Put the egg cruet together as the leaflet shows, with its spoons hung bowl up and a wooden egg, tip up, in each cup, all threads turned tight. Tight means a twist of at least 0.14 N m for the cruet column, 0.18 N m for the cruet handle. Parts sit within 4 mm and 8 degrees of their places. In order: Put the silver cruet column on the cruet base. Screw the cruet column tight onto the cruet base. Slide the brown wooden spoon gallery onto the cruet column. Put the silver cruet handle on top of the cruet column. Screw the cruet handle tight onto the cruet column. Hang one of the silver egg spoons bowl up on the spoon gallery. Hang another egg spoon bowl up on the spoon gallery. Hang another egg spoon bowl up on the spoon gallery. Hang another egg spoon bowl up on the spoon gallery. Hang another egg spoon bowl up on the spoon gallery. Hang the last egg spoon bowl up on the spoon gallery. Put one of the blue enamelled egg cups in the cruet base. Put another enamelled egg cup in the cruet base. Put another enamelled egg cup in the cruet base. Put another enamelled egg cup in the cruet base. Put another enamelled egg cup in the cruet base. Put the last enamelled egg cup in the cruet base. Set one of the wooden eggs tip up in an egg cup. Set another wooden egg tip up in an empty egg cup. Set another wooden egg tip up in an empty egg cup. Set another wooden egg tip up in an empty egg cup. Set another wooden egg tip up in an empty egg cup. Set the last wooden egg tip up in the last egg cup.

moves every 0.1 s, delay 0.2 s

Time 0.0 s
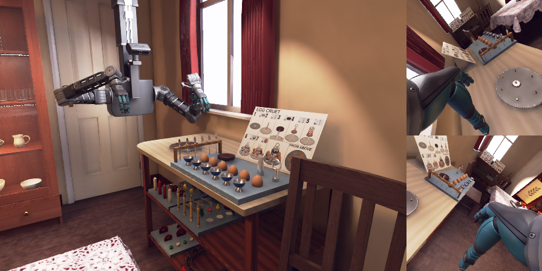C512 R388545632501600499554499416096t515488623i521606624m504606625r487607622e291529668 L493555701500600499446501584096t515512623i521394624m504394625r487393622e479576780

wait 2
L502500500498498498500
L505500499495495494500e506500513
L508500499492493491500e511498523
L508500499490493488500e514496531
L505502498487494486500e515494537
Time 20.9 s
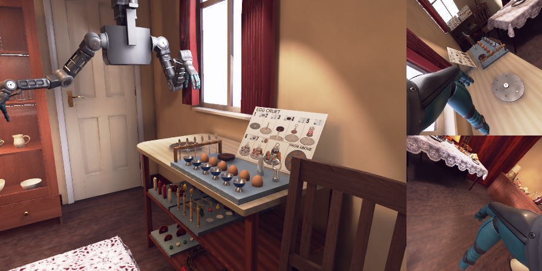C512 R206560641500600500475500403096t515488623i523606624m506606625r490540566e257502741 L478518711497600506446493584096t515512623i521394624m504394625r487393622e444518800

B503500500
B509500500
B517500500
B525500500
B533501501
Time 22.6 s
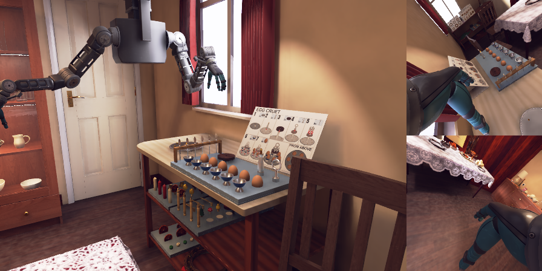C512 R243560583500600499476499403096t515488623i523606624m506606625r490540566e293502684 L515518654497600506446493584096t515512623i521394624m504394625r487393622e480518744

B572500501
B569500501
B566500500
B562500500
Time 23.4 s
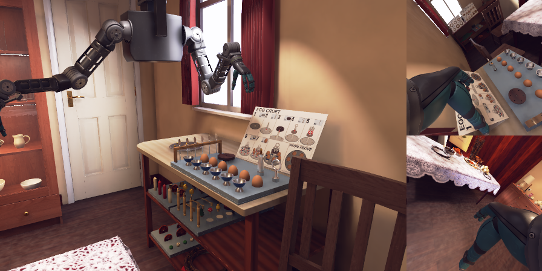C512 R276560532500600500476500403096t515488623i523606624m506606625r490540566e324502635 L547518605497600506445493583096t515512623i521394624m504394625r487393622e510518696

B532500500
B524501500
B516500501
B508499500
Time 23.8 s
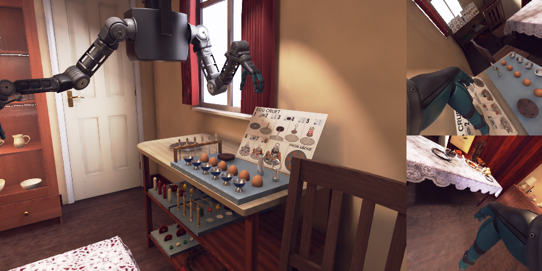C512 R285560518500600500476500403096t515488623i523606624m506606625r490540566e333502621 L556518591497600506445493583096t515512623i521394624m504394625r487393622e519518682

hold
hold
hold
hold
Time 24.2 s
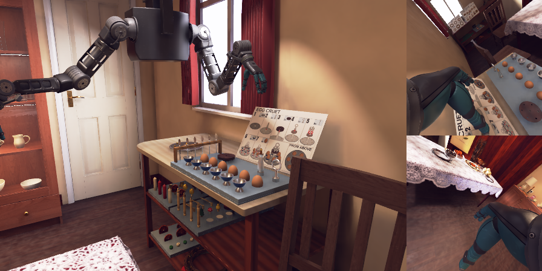C512 R286560516500600500476500403096t515488623i523606624m506606625r490540566e335502617 L557518589497600506445493583096t515512623i521394624m504394625r487393622e522518678

hold
hold
L495508506502500501500
L490516513504501502500
L487522518505501502500
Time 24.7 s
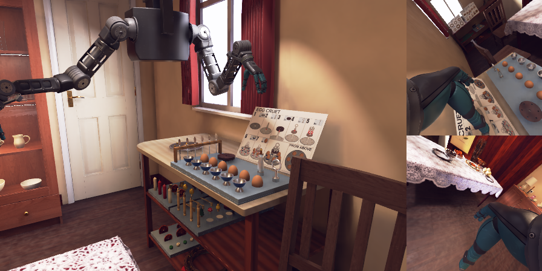C512 R286560516500600500476500403096t515488623i523606624m506606625r490540566e335502617 L557518589497600506445493583096t515512623i521394624m504394625r487393622e522518678

L486523520505501503500
L484525523506501503500
L482526526507501504500
L480527528508501504500
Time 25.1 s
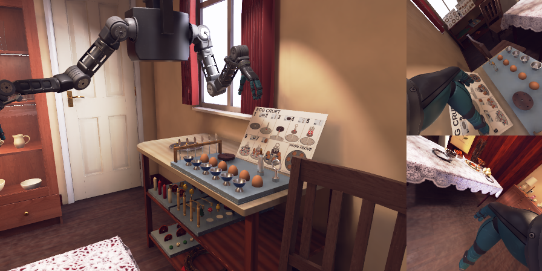C512 R286560516500600500476500403096t515488623i523606624m506606625r490540566e335502617 L552526596494599513447486583096t515512623i521394624m504394625r487393622e518520685

L479527530508501504500
L477526533509501504500
L476526535509502505500
L475524536509502505500
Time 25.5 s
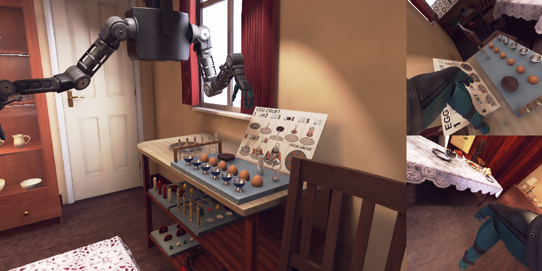C512 R286560516500600500476500403096t515488623i523606624m506606625r490540566e335502617 L544537608490597523449475582096t515512623i521394624m504394625r487393622e513521696

L475523537509501505500
L474520538509501505500
L474518539509501505500
L475516539509501505500
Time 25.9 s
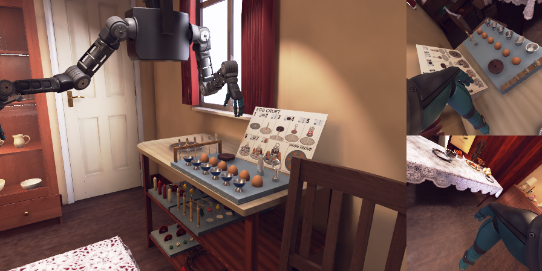C512 R286560516500600500476500403096t515488623i523606624m506606625r490540566e335502617 L536546622485593534452463580096t515512623i521394624m504394625r487393622e507520708

L476514538509501505500
L476512537508501505500
L477509536508501505500
L478507535508501504500
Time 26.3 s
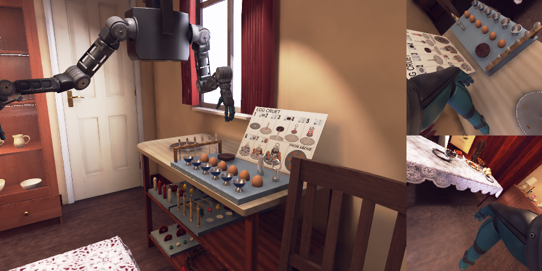C512 R286560516500600500476500403096t515488623i523606624m506606625r490540566e335502617 L524554641479585548457448574096t515512623i521394624m504394625r487393622e501517721

L480505532507501504500
L481504529507501504500
L483502527506501504500
L485501524506501503500
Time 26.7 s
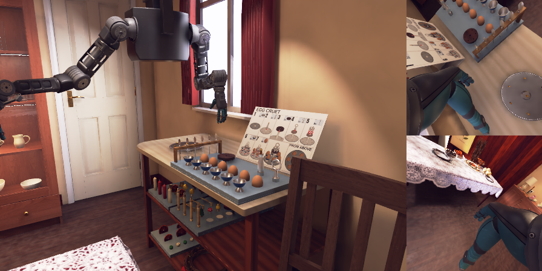C512 R286560516500600500476500403096t515488623i523606624m506606625r490540566e335502617 L516557654475579556460439569096t515512623i521394624m504394625r487393622e496512732

L487501521505500503500
L492500512503500502500
hold
hold
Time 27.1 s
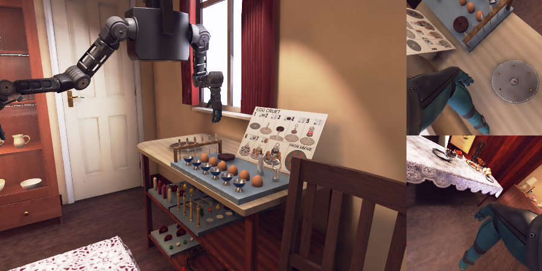C512 R286560516500600500476500403096t515488623i523606624m506606625r490540566e335502617 L509558666472572563465431563096t515512623i521394624m504394625r487393622e493507739

hold
hold
B499500504
B499500510
B498500517
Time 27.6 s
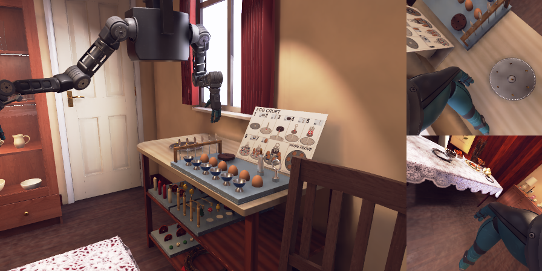C512 R286560516500600500476500403096t515488623i523606624m506606625r490540566e335502617 L508558668472571564465430563096t515512623i521394624m504394625r487393622e493507740

B497501524
B496501532
B495500539
B495500546
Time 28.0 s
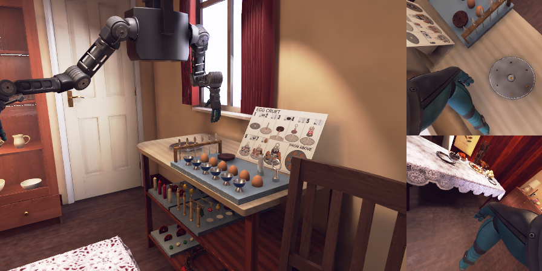C512 R292560510500600500480500402096t515488623i523606624m506606625r490540566e337502613 L507558671469571563462430561096t515512623i521394624m504394625r487393622e489507743

B494501552
B493501557
B492501563
B491502568
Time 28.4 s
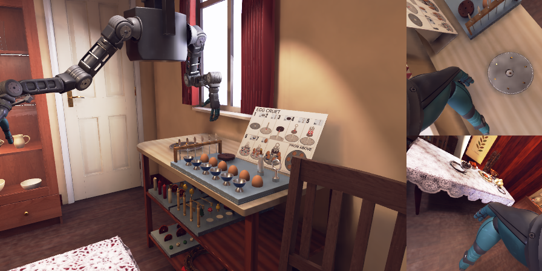C512 R312560495500600500493500400096t515488623i523606624m506606625r490540566e344502603 L505558682461571558455430556096t515512623i521394624m504394625r487393622e478507751

B490503573
B490503576
B490504580
B489505582
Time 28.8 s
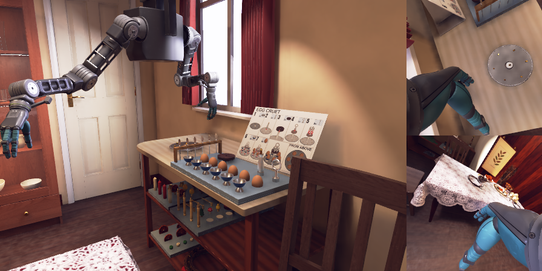C512 R346560477500600500513500401096t515488623i523606624m506606625r490540566e356502589 L499557699451572549445430546096t515512623i521394624m504394625r487393622e459507760

B489506585
B489507586
B490507588
B490508588
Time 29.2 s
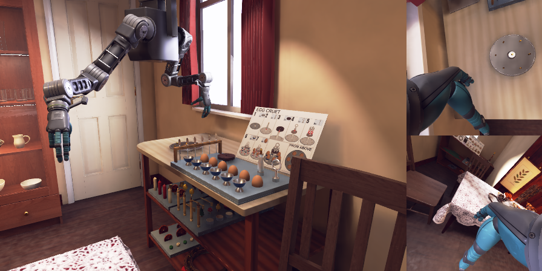C512 R386560467500600500533500406096t515488623i523606624m506606625r490540566e375502577 L490557715441572538437430534096t515512623i521394624m504394625r487393622e434507768

B490509588
B491509586
B492509585
B493509583
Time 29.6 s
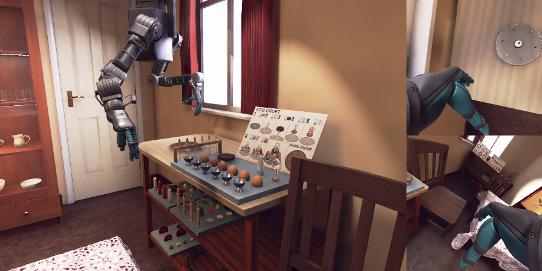C512 R443560468500600500558500419096t515488623i523606624m506606625r490540566e399502571 L472557735433572520430430514096t515512623i521394624m504394625r487393622e408507770

B494510580
B495510577
B495509573
B496508569
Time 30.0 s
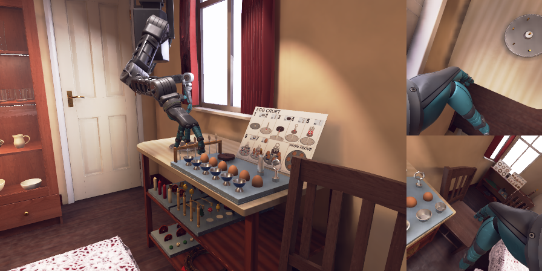C512 R491560482500600500576500435096t515488623i523606624m506606625r490540566e423502571 L455558748430571503428430497096t515512623i521394624m504394625r487393622e384507767

B497507563
B498507558
B499506552
B499505546
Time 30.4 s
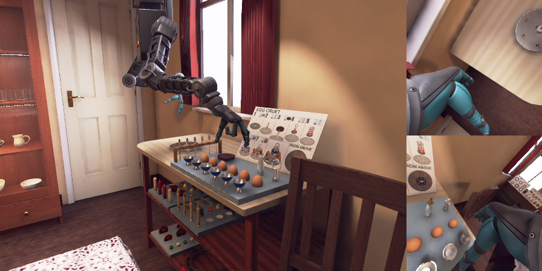C512 R528560502500600500588500452096t515488623i523606624m506606625r490540566e443502576 L439557756431572489430430483096t515512623i521394624m504394625r487393622e366507760

B499504540
B499504533
B500503525
B500502518
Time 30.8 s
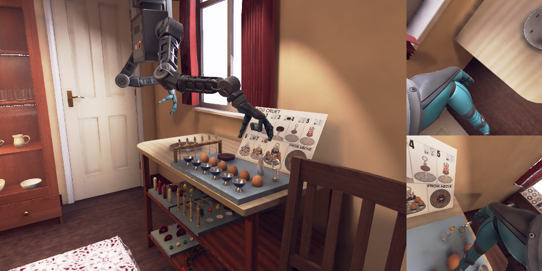C512 R551560520500600500593500464096t515488623i523606624m506606625r490540566e457502582 L428558759433571480434430473096t515512623i521394624m504394625r487393622e355507753

B500501511
hold
hold
hold
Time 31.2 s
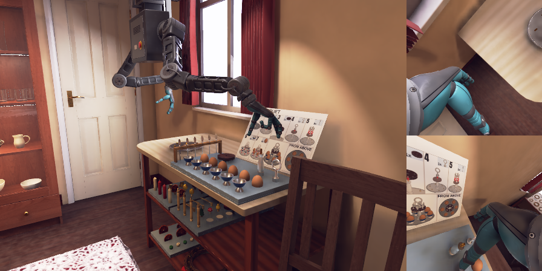C512 R560560529500600500595500470096t515488623i523606624m506606625r490540566e463502585 L424558760434571476435430469096t515512623i521394624m504394625r487393622e351507750

hold
hold
R500501500t500508501i500489501m500492500
R500502499t500512501i500485501m500488500
R499504499t500514501i501487500m500488500
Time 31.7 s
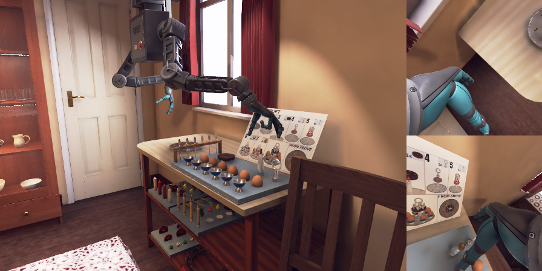C512 R560560529500600500595500470096t515488623i523606624m506606625r490540566e463502585 L424558761434571476435430469096t515512623i521394624m504394625r487393622e351507750

R499504499t500512500i501489500m500488500
R499505499t500512500i500488500m500488500
R499504499t500513500i500488500m500488500
R499504499t500510500i500495500m500489500
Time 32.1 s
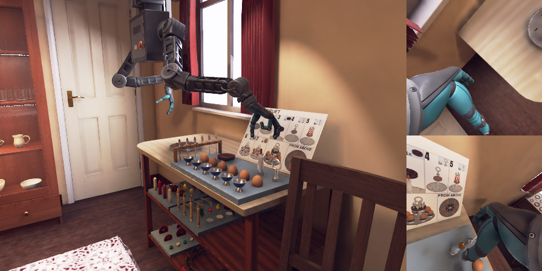C512 R560562529500600500595500470072t515503624i524588625m506592625r490540566e463502585 L424558761434571476435430469096t515512623i521394624m504394625r487393622e351507750

R499504499t500503500i500497500m500495500
R499505499t500502500i500498500m500496500
R499504499i500497500m500499500
R499504499t500507499i500495499m500496499r500500498
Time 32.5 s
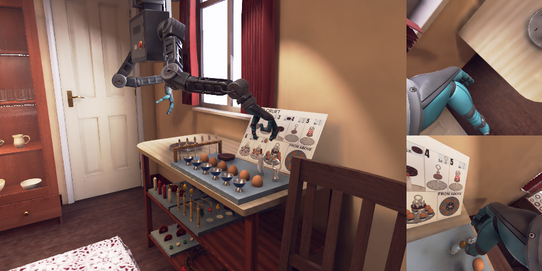C512 R560563528500600500595500470048t515515624i524578625m506579625r490540566e464502586 L424558761434571476435430469096t515512623i521394624m504394625r487393622e351507750

R500504499t500502500i500499500m500498500r499500500
R500505499i500502500m501500500r500500501
R499505499r500500501
R499504499t500499500m500501500
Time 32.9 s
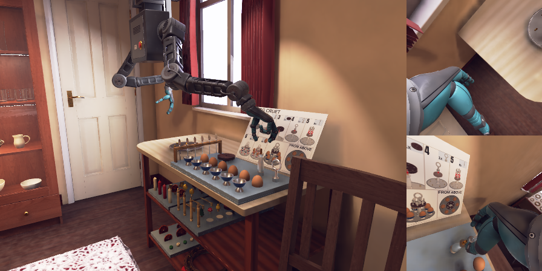C512 R559565528500600500595500470041t515519624i524574625m506575625r490540565e464502586 L424558761434571476435430469096t515512623i521394624m504394625r487393622e351507750

R499504499
R499505499
R499509499
R499516499
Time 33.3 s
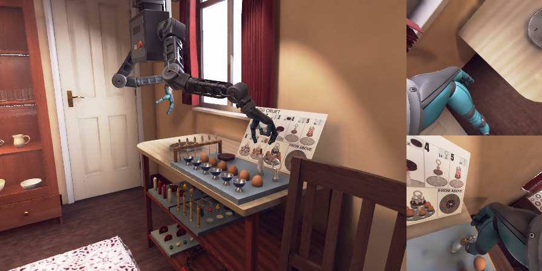C512 R559567527500600500595500470044t515518624i524577625m506576625r490540566e465503586 L424558761434571476435430469096t515512623i521394624m504394625r487393622e351507750

R499523499
R499529499
R500533500
R500533500
